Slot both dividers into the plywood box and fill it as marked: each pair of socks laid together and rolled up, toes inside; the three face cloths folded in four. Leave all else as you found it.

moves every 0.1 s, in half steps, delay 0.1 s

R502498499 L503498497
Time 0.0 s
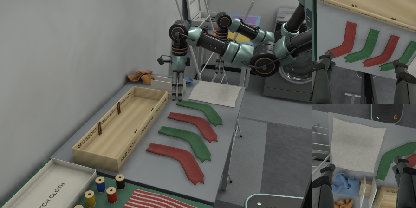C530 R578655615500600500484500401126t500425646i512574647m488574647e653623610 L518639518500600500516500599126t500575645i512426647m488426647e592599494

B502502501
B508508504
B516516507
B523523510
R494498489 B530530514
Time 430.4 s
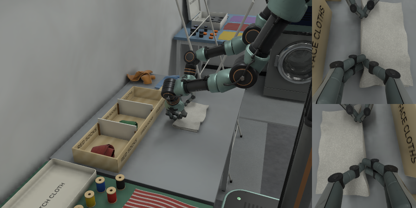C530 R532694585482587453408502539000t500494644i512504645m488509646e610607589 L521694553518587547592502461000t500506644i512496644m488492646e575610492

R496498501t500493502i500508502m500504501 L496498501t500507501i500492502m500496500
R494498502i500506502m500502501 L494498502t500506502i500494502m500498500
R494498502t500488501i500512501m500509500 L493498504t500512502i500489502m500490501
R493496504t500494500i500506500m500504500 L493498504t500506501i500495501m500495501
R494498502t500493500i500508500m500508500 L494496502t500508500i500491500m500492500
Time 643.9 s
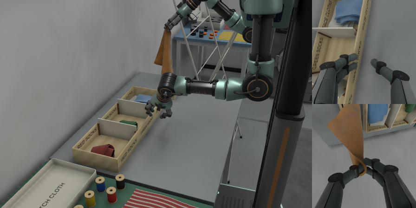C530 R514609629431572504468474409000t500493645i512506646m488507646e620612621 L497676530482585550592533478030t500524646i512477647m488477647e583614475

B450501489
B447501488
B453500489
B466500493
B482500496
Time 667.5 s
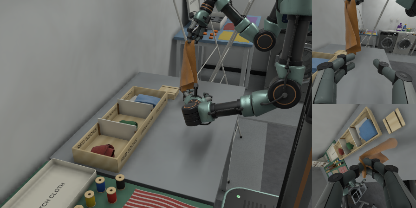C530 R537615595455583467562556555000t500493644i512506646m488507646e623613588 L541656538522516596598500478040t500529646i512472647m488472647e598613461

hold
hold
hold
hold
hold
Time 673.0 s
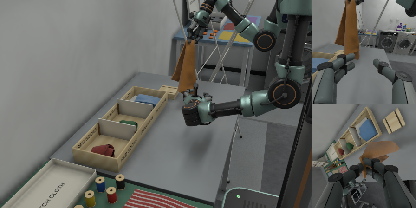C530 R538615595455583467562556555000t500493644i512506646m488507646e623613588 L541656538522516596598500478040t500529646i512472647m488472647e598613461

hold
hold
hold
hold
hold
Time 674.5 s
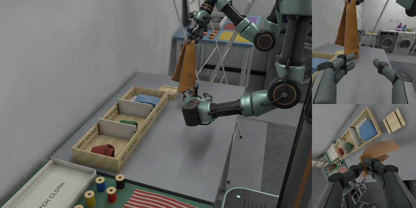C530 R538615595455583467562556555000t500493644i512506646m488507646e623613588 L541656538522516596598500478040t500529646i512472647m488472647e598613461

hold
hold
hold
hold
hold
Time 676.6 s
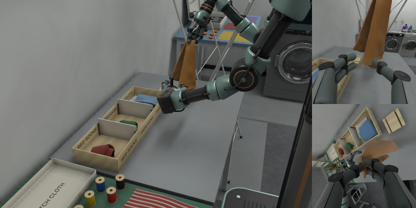C530 R538615595455583467562556555000t500493644i512506646m488507646e623613588 L518658567520515597598500480034t500526646i512475647m488475647e570608488

L498500535500498500500
L501498523
L502498512
hold
L502498499
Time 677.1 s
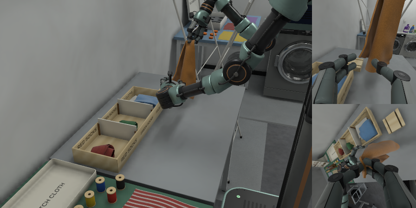C530 R538615595455583467562556555000t500493644i512506646m488507646e623613588 L517658575519515597598500481033t500525646i512475647m488475647e568607493

hold
hold
hold
hold
hold
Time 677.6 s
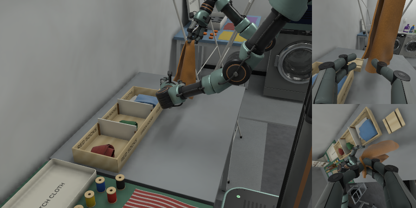C530 R538615595455583467562556555000t500493644i512506646m488507646e623613588 L517658575519515597598500481033t500525646i512475647m488475647e568607492

hold
hold
hold
hold
hold
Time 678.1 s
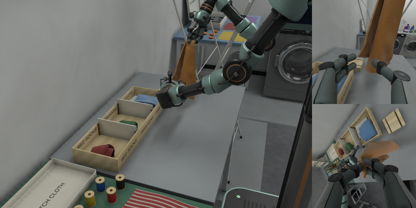C530 R538615595455583467562556555000t500493644i512506646m488507646e623613588 L517658575519515597598500481033t500525646i512475647m488475647e568607492

hold
hold
hold
hold
hold
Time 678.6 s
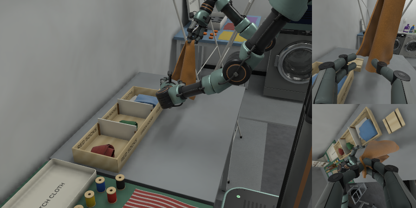C530 R538615595455583467562556555000t500493644i512506646m488507646e623613588 L517658575519515597598500481033t500525646i512475647m488475647e568607492

hold
hold
hold
hold
hold
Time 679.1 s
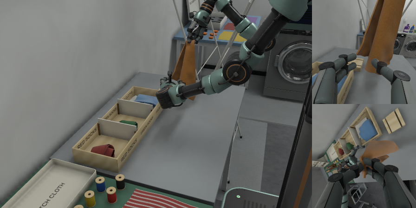C530 R538615595455583467562556555000t500493644i512506646m488507646e623613588 L517658575519515597598500481033t500525646i512475647m488475647e568607492

L502498509497502500500
L501498520
L502496527497502500500
L501496530497502500500t500499500i500501500m500501500
L506498526t500496499i500503499m500504499
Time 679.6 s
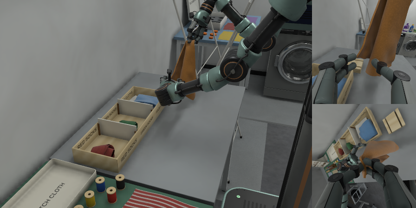C530 R538615595455583467562556555000t500493644i512506646m488507646e623613588 L517658579521517596598499479033t500525646i512475647m488475647e566605495

L511498522t500497500i500504500m500504500
L512498518t500497499i500503499m500503499
L510498515t500493498i500505499m500506499
L507498512t500499500i500500501m500501500
L506498508t500496499i500503499m500504499
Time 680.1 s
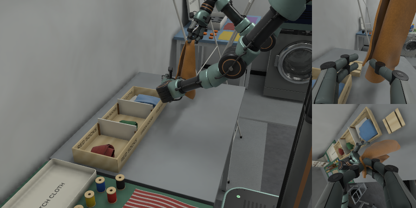C530 R538615595455583467562556555000t500493644i512506646m488507646e623613588 L519658585521517596598499479021t500519644i512480646m488481646e566603499

L505498503t500500502i500501501m500501501
Lt500498500i500503500m500502500
Lt500493497i500507498m500506498
Lt500499500i500501500m500501500
Lt500496499i500503499m500503499
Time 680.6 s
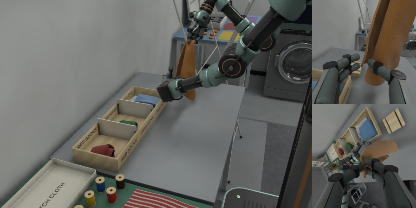C530 R538615595455583466562556555000t500493644i512506646m488507646e623613588 L519658586521517596598499479013t500515643i512485645m488485645e566604500

Lt500503502i500499501m500498501
Lt500496499i500504499m500504499
Lt500501501i500499501m500499501
Lt500495498i500504499m500504499
Lt500500501i500500501m500500501
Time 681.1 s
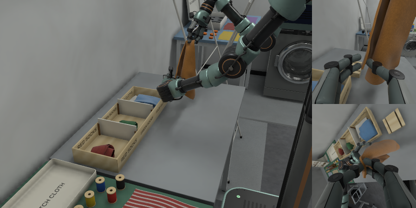C530 R538615595455583466562556555000t500493644i512506646m488507646e623613588 L519658586521517596598499479009t500513644i512486646m488487645e566604500

Lt500494498i500505499m500504499
Lt500490496i500508497m500508497
Lt500488495i500510496m500510496
hold
Li500506498m500506498
L504498499m500506498
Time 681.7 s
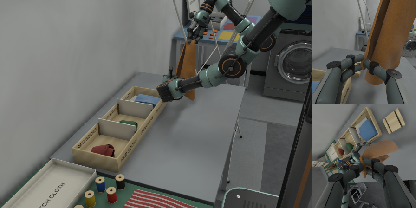C530 R538615595455583467562556555000t500493644i512506646m488507646e623613588 L519658586521517596598499479000t500506642i512492644m488492644e566604500

Lt500493497
Li500506498m500506498
hold
Li500507498m500507498
Lt500492497
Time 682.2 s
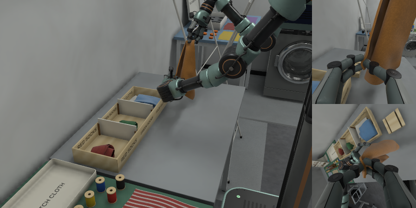C530 R538615595455583467562556555000t500493644i512506646m488507646e623613588 L519659586521517596598499479000t500506642i512492645m488492644e566604500

hold
Li500507497
Lt500491496i500508497m500508497
hold
hold
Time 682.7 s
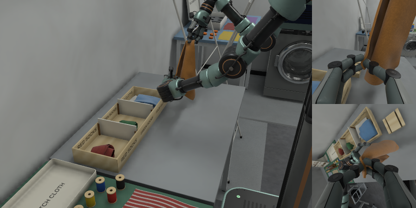C530 R538615595455583466562556555000t500493644i512506646m488507646e623613588 L519659586521517596598499479000t500506643i512492645m488493645e566604500

hold
hold
L503496497
hold
hold
hold
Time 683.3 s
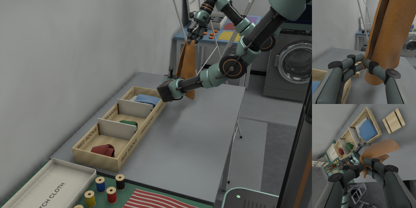C530 R538615595455583466562556555000t500493644i512506646m488507646e623613588 L520658586521517596598499479000t500506643i512492645m488493645e567604500

hold
hold
hold
hold
hold
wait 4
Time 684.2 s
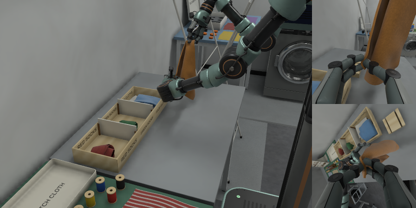C530 R538615595455583467562556555000t500493644i512506646m488507646e623613588 L519658586521517596598499479000t500506643i512492645m488493645e566604500

hold
hold
hold
hold
hold
Lt500491496
hold
hold
Li500509497
Lt500490496
hold
Lt500490495i500509496m500509496
Lt500490495
Li500510496
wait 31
Lt500492496i500508496m500507497
Lt500499499i500503498m500502499
L503498500t500509502i500495501m500494501
Lt500510502i500493501m500492501
L502498499t500510502i500492501m500492501
Lt500505501i500496501m500496501
Lt500501500i500499500
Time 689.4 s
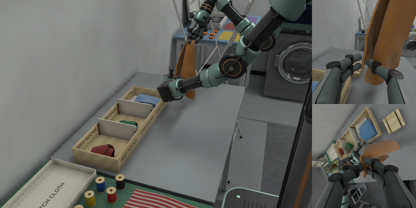C530 R538615595455583466562556555000t500493644i512506646m488507646e623613588 L519659586521517596598499479013t500516645i512486647m488485646e566604500

Lt500502500i500498500m500498500
hold
hold
hold
hold
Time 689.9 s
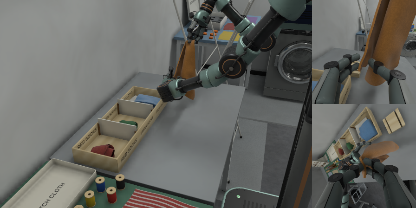C530 R538615595455583467562556555000t500493644i512506646m488507646e623613588 L519659586521517596598499479018t500518646i512483647m488483647e566604500

L504498502
L504500505
L504498507
L504498507
hold
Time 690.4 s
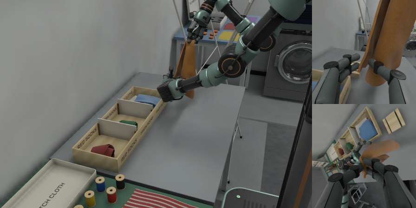C530 R538615595455583467562556555000t500493644i512506646m488507646e623613588 L520659587521517596598499479018t500518646i512483647m488483647e565603501

L503498500
hold
hold
hold
hold
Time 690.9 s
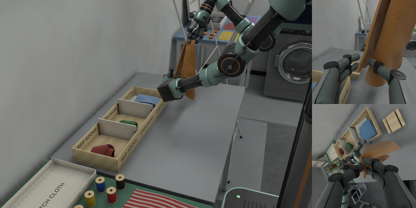C530 R538615595455583467562556555000t500493644i512506646m488507646e623613588 L520659588521517596598499479018t500518646i512483647m488483647e565603501

hold
hold
L501500502498502501500t500499500m500501500
L499502506500504503500i500501500
L499504508500504503500t500495498i500504499m500504499
L501504507t500491497i500508498m500507498
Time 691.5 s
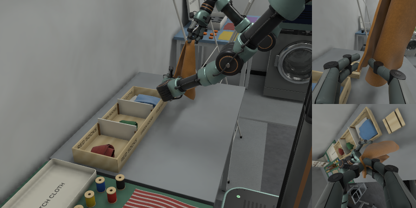C530 R538615595455583467562556555000t500493644i512506646m488507646e623613588 L520660588522518596597500477017t500517646i512483647m488484647e562601502

L503500503500502500500t500490496i500508497m500508497
Lt500503502i500498501m500498501
L503496497t500506503
Lt500505503i500497502m500496502
Lt500497499i500503499m500503499
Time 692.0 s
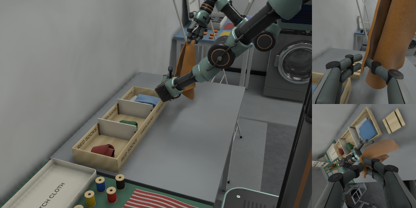C530 R538615595455583467562556555000t500493644i512506646m488507646e623613588 L519660590524518596597500476011t500514645i512486647m488486646e557596505

Lt500491497i500507498m500507498
L504498499t500499500i500501500m500501500
Lt500496499i500503499m500502499
Lt500492497i500507498m500506498
Lt500488494i500510496m500509496
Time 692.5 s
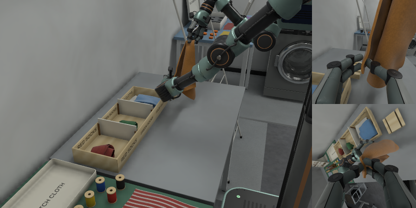C530 R538615595455583466562556555000t500493644i512506646m488507646e623613588 L519661590524518596597500476002t500509644i512491645m488490645e556596505

Lt500490495m500508497
Lt500490495m500508497
Li500508497
hold
hold
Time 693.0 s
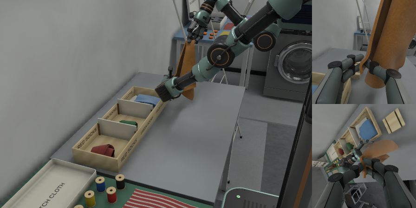C530 R538615595455583466562556555000t500493644i512506646m488507646e623613588 L519661590524518596597500476000t500507643i512492645m488492645e556596505

hold
hold
hold
hold
hold
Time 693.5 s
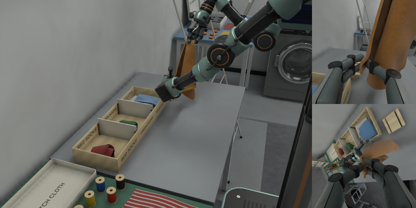C530 R538615595455583467562556555000t500493644i512506646m488507646e623613588 L519661590524518596597500476000t500507643i512492645m488492645e556596505

hold
hold
hold
hold
hold
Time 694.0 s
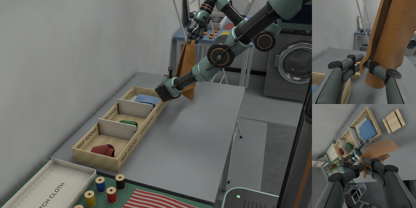C530 R538615595455583466562556555000t500493644i512506646m488507646e623613588 L519661590524518596597500476000t500507643i512492645m488492645e556596505

hold
hold
hold
hold
hold
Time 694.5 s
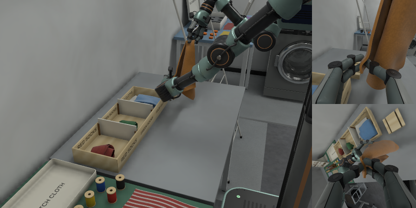C530 R538615595455583466562556555000t500493644i512506646m488507646e623613588 L519661590524518596597500476000t500507643i512492645m488492645e556596505

hold
hold
hold
hold
hold
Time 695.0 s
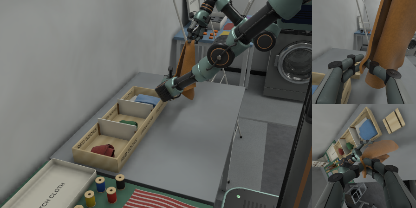C530 R538615595455583466562556555000t500493644i512506646m488507646e623613588 L519661590524518596597500476000t500507643i512492645m488492645e556596505

hold
hold
hold
hold
hold
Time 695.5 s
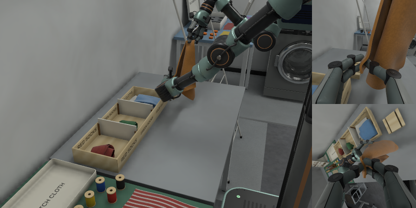C530 R538615595455583466562556555000t500493644i512506646m488507646e623613588 L519661590524518596597500476000t500507643i512492645m488492645e556596505

hold
hold
hold
hold
hold
R503498497500498500500 L503496495498500501500
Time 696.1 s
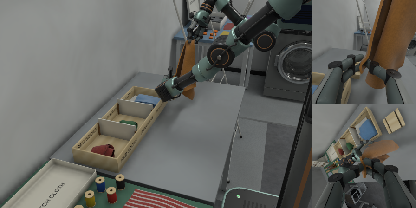C530 R538615595455583466562556555000t500493644i512506646m488507646e623613588 L519661590524518596597500476000t500507643i512492645m488492645e556596505

R506500498501494502500 L504496489
R507500496504490505500 L506494482498500501500
R509500495505486509500 L507490474497500503500
R509502495506484511500 L510490465495498504500
R512504495509480511500 L511490463495498504500
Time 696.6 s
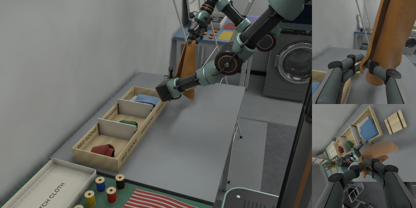C530 R539616595454582465554557562000t500493644i512506646m488507646e626613589 L520660585523521595597501476000t500507643i512492645m488492645e568605499

R513504494510476512500 L511488460494498505500
R512506493509476514500 L511486457494500505500
R515506493510476515500 L513488456494500505500
R515506493511474514500 L513488456492498506500
R515508493511474514500 L513486456492498506500
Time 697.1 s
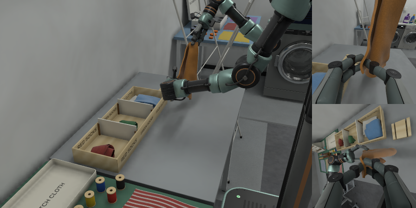C530 R542617593452579462532556577000t500493644i512507646m488507646e632614590 L523657574521528594597504477000t500507643i512492645m488492645e580611490

R515506493513474515500 L514486457492500506500
R515506493513474515500 L514486460494500505500
R513506494513476513500 L513488466494500505500
R513508494512478511500 L513488469492500506500
R513508494512480511500 L513488471492498506500
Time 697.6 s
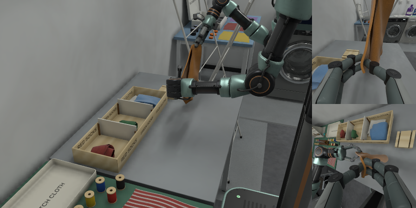C530 R545619592452578460508549587000t500493644i512507646m488507646e636615590 L525655564519535592597508477000t500507643i512492645m488492645e587614483

R513508494512480511500 L515488472492498506500
R516508494512478511500 L517488470492500506500
R518508493512478511500 L517486473489500506500
R515508493512478511500 L515486474489500506500
R515510493512478511500 L517486473489500506500
